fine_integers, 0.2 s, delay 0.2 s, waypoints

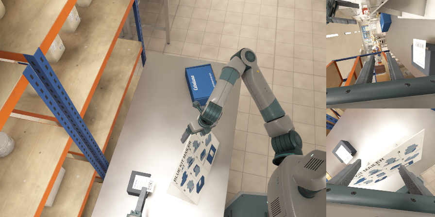R 500 -269 322, 26 0 -97, -84 -50 -22, 112. L 720 3 247, -13 -98 -15, 2 15 -99, 34. Base. Camera 529 353 1626, 9 -51 -86, -99 -10 -5
50028,-26881,32235,-25909,14990,-3391,11151,71978,276,24721,-1492,-23140,19955,3387,0,0,0

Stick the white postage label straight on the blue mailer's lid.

50041,-26967,32259,-25887,15016,-3378,11151,70982,180,11721,-1481,-23166,19928,3386,5,35,0
